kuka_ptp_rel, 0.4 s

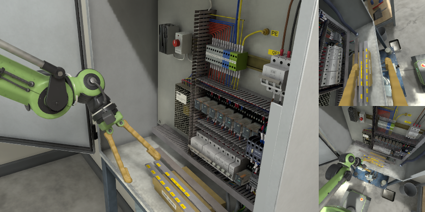R joints -4 0 126 -34 72 -79, 602 -100 168, 33 -51 -80, -94 -7 -34, 82. Torso joints 178. Camera 274 -699 651, 49 77 -41, 84 -54 0

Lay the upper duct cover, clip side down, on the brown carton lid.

PTP_REL {A1 1.99, A2 -10.93, A3 -5.73, A4 6.43, A5 -7.33, A6 -4.05}
GRIP(95.3)
